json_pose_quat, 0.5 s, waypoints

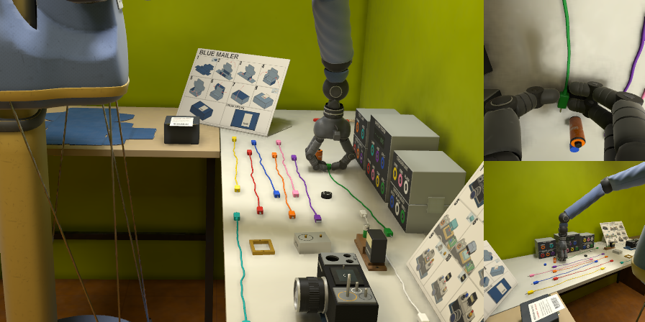R 783 -76 3, 3 11 -99, -98 22 0, 12, tips 0 -19 159, 15 16 159, -15 16 161. Base. Camera 90 -1874 640, 21 93 -31, 98 -22 3
{"arm": {"position": [0.783, -0.076, 0.003], "rotation": [0.045, -0.624, 0.780, 0.034], "gripper": 0.012, "thumb": [0.000, -0.019, 0.159], "index": [0.015, 0.016, 0.159], "middle": [-0.015, 0.016, 0.161]}, "base": [0.000, 0.000, 0.000]}

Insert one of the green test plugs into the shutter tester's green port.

{"arm": {"position": [0.783, -0.076, 0.001], "rotation": [0.047, -0.624, 0.780, 0.035], "gripper": 0.011, "thumb": [0.000, -0.021, 0.159], "index": [0.015, 0.009, 0.160], "middle": [-0.015, 0.017, 0.160]}}
